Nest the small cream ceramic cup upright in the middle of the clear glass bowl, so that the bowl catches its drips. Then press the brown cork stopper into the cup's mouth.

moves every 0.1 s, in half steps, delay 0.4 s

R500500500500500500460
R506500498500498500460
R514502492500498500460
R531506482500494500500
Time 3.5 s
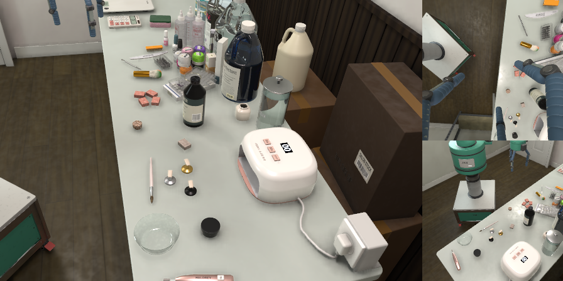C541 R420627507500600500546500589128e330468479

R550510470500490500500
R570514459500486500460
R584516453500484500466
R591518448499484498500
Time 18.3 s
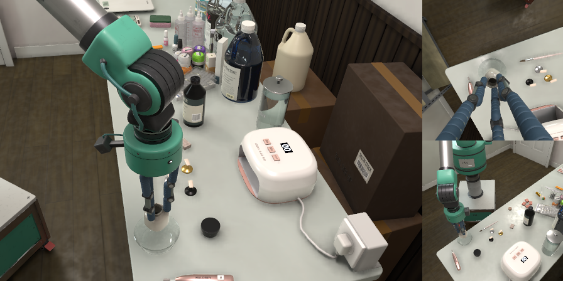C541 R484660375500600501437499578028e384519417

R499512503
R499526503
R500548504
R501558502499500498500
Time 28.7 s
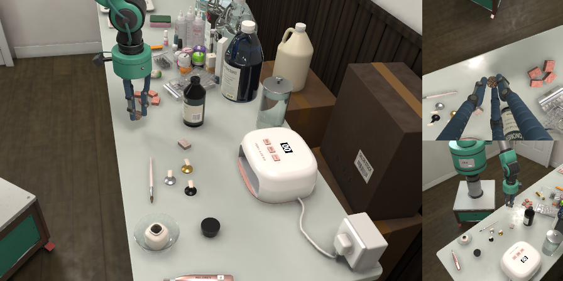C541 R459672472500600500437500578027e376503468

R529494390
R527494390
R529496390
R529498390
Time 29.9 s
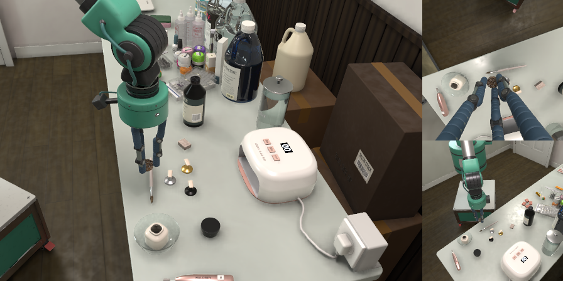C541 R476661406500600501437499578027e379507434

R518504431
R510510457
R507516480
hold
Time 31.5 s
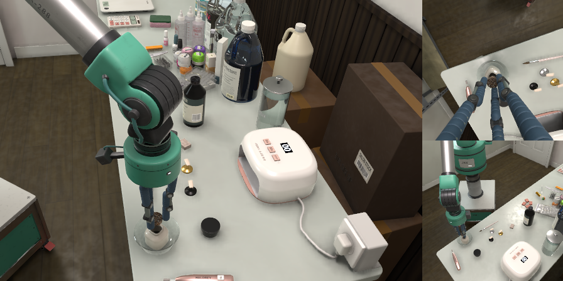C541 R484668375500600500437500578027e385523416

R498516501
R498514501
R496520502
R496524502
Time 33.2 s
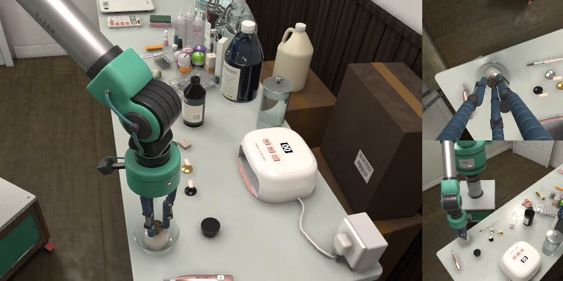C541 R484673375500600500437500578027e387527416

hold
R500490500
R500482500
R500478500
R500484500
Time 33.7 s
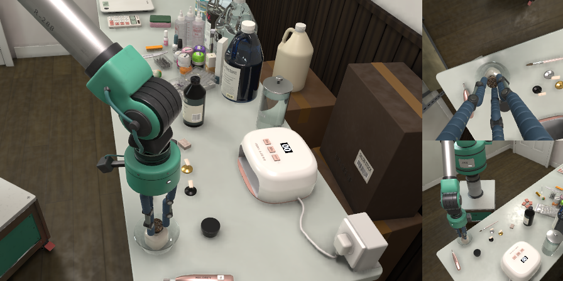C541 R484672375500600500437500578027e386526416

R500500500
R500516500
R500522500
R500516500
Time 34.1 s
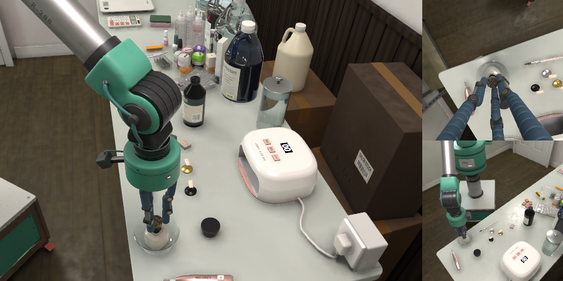C541 R484669376500600500437500578027e386524416

R500514500
R500516500
R498516501
R496518502
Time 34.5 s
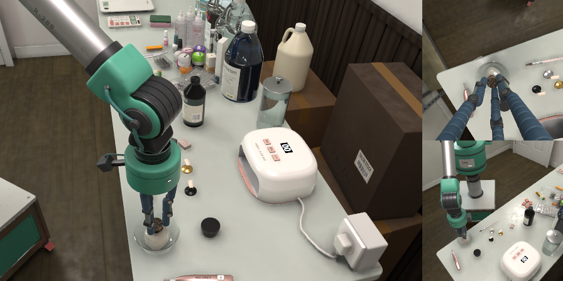C541 R484672376500600500437500578027e386526416

R494524502
R493530503
R493536503
R493540503
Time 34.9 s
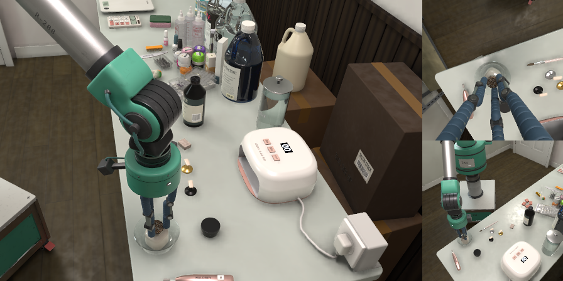C541 R484674375500600500437500578027e387527416

hold
hold
hold
R494522502
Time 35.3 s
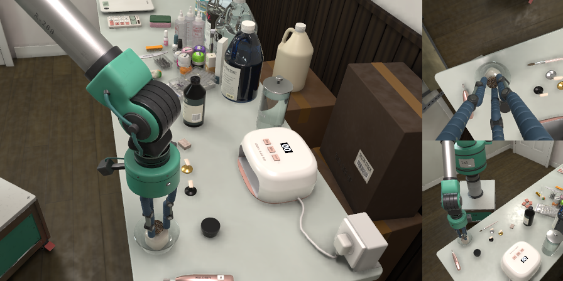C541 R484674375501600499437501578028e387527416

R496514502
R498506501
R500498500500500500510
hold
hold
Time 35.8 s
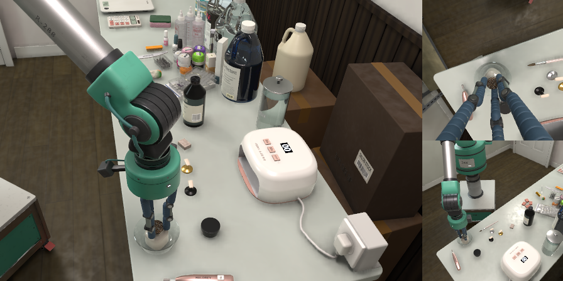C541 R484675375500600500437501578027e387528416

hold
hold
hold
R500498500
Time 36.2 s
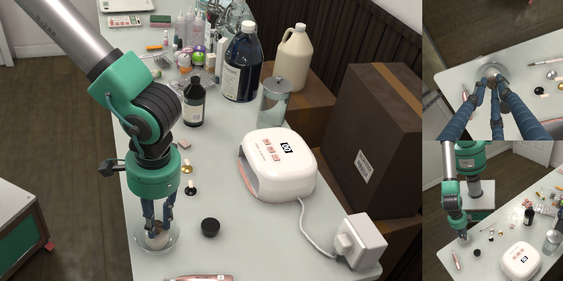C541 R484675375500600500437501578027e387528416

R500490500
R500484500
R500480500
R498482501
hold
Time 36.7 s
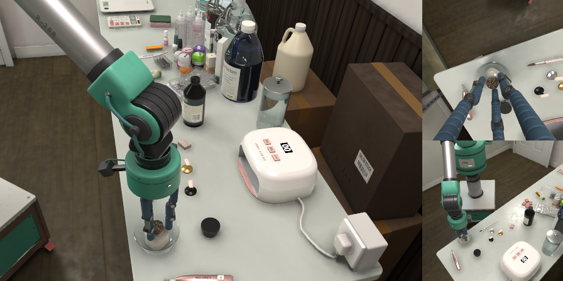C541 R484675375500600500437500578037e387528416

R500494500
R502500499500500500470
hold
hold
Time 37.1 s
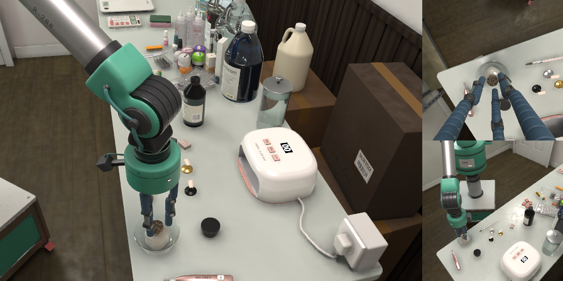C541 R484671375500600500437501578037e386525416

hold
hold
hold
hold
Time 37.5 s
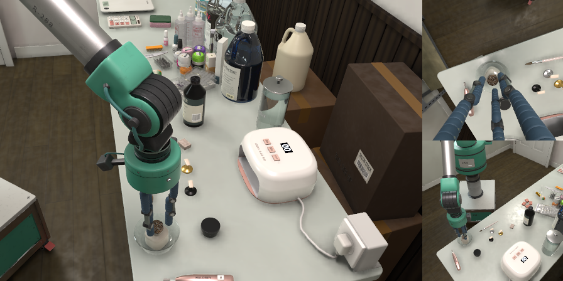C541 R484671375500600500437501578036e386525416

R498504501
R498510501
R498514501
R498514501
R496518502
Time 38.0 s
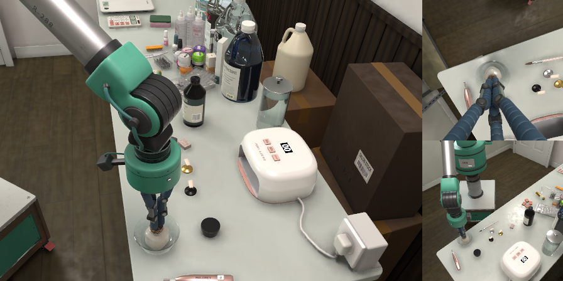C541 R484671375500600500437501578003e386525416

R494524502
R493530503
R491536504
R491544504
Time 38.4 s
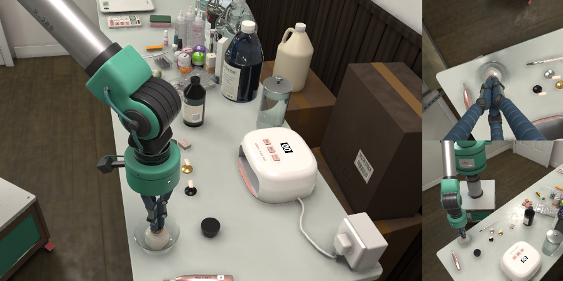C541 R484673375501600500437501578003e386526416

R489550505
R489554505
R487558506
hold
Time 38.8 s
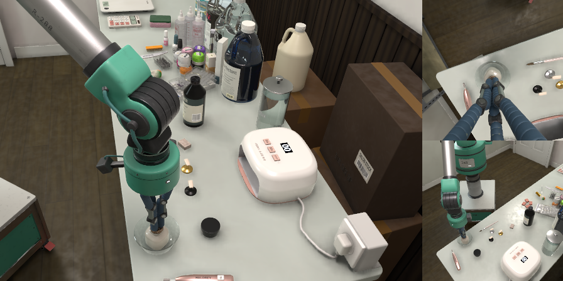C541 R484673375501600499437502578003e386526416

hold
R489548505
R493538503
R496522502
R498508501
R500496500
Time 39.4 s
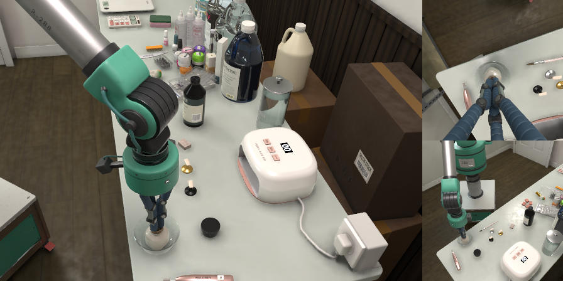C541 R484673376502600499437502578003e386526416

R500488500501500502532
R502486499
hold
hold
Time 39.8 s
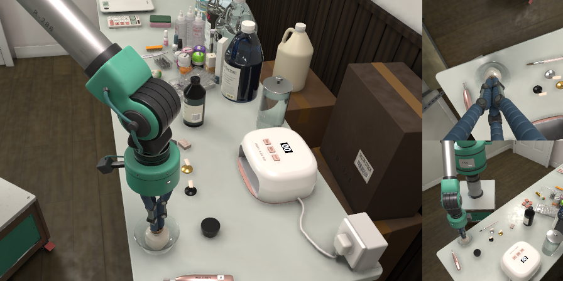C541 R484673375501600499437501578003e386526416

hold
hold
R500500500
R500504500
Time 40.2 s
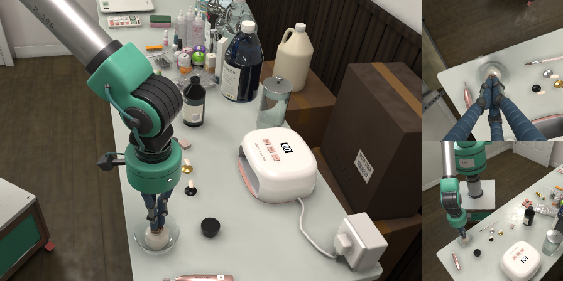C541 R484671375500600500437500578009e386526416

R500510500
R500514500
R498512501
R498508501
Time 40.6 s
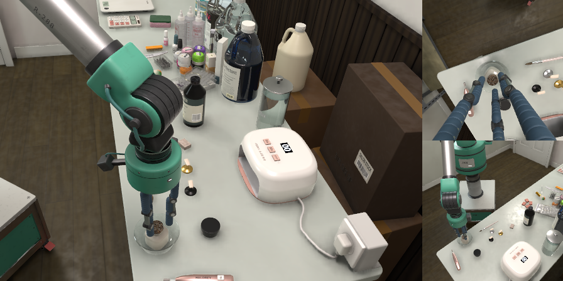C541 R484671375500600500437500578038e386526416

hold
R500500500
R500498500500500500472
hold
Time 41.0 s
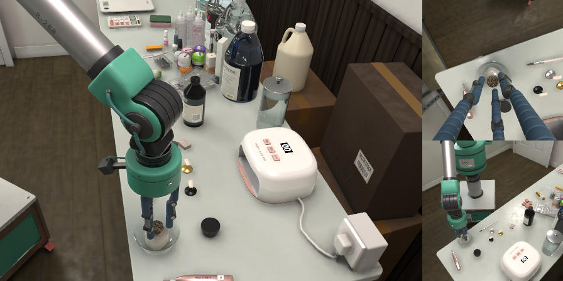C541 R484674375500600500437500578038e387527416

hold
hold
hold
hold
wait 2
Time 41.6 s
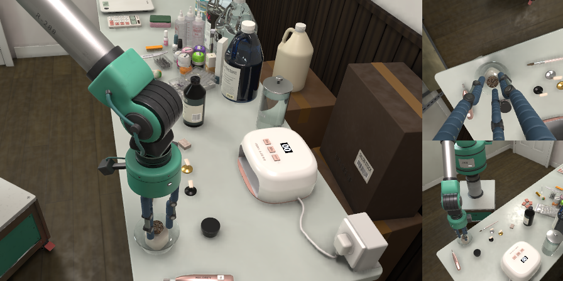C541 R484674375500600500437500578035e387527416

R500496500
R500494500
R500492500
R500492500
R500494500
hold
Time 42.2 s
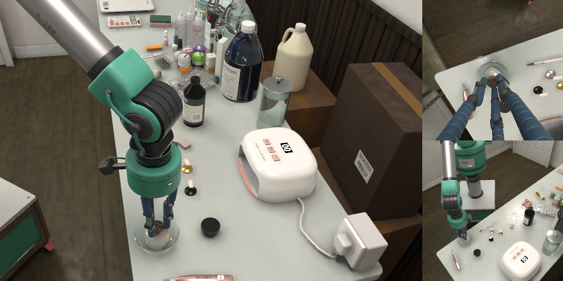C541 R484674375500600500437500578027e387527416

R500498500
hold
hold
hold
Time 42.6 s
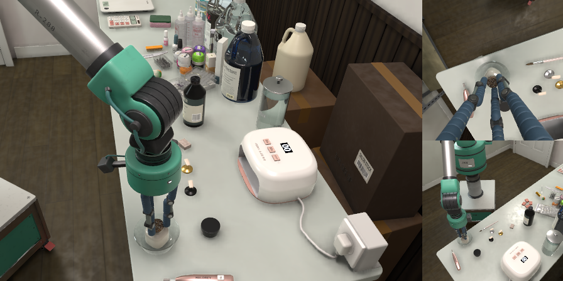C541 R484672375500600500437500578027e387526416

R500502500
R499506498
R499508498
R500506500500500500518
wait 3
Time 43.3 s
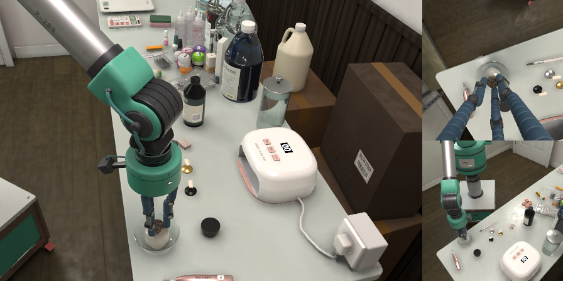C541 R484673375500600500437500578027e387527416

hold
hold
hold
R498490501
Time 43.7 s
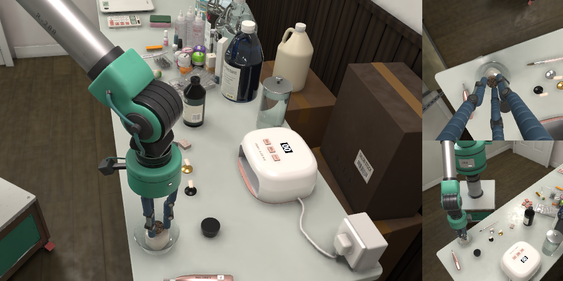C541 R484674375500600500437500578033e387527416

R498474501
R500448500
R502430499
R502418499
R497422499
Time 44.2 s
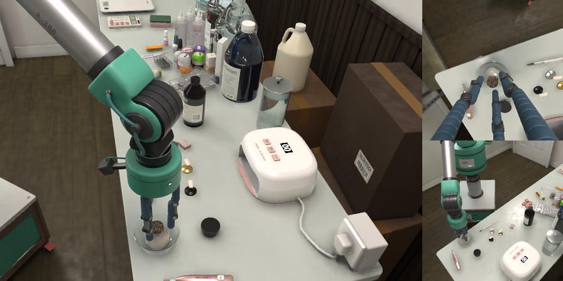C541 R484673375500600500437500578045e387527416

R500442500
R498466501
R500486500
hold
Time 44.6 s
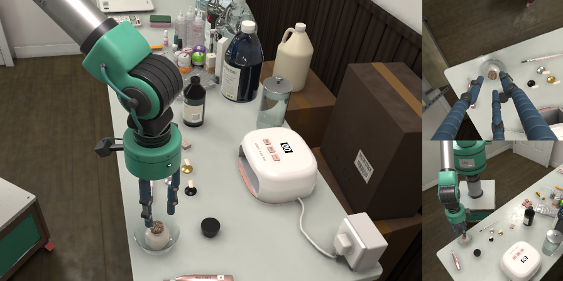C541 R484660375500600500437500578045e383519417

hold
hold
hold
hold
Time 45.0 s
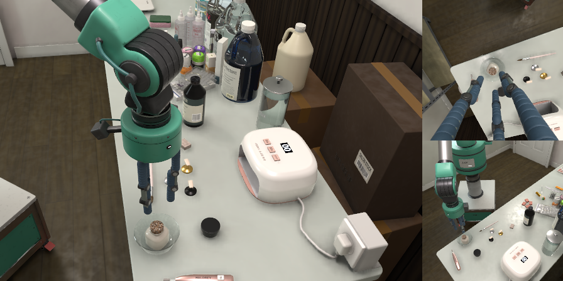C541 R484651375500600500437500578045e381514418

hold
hold
hold
hold
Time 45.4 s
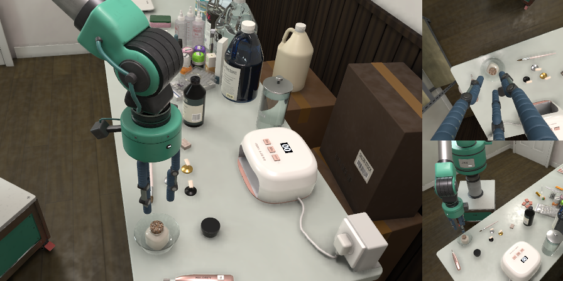C541 R484651375500600500437500578045e381515418

hold
hold
hold
hold
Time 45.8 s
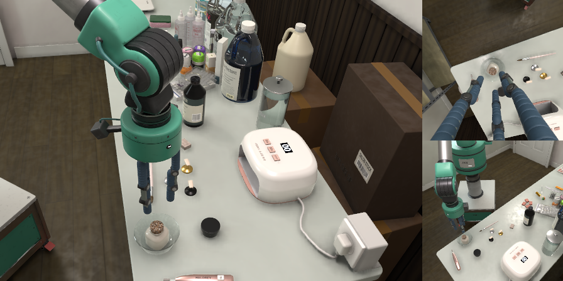C541 R484651375500600500437500578045e381515418

hold
hold
hold
hold
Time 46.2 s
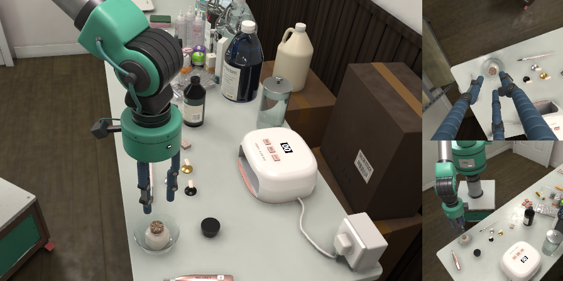C541 R484651375500600500437500578045e381515418

done
